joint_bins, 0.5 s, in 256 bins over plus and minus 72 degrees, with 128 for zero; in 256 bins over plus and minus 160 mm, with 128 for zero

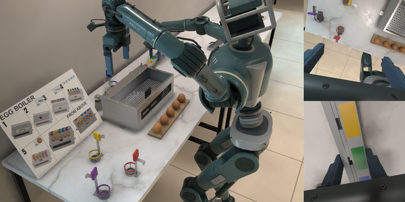R joints 89 41 -108 42 -76 77 -86, 591 -438 44, 0 0 -100, 100 -7 0, 42. L joints -16 139 36 76 135 -108 17, 407 356 456, 0 0 -100, 0 -100 0, 110. Torso joints 374. Base. Camera -84 1220 1005, 31 -75 -59, -92 -38 -1

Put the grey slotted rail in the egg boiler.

149 128 131 147 126 147 147 73 128 128 128 128 128 128 128 255 128 128 128 128
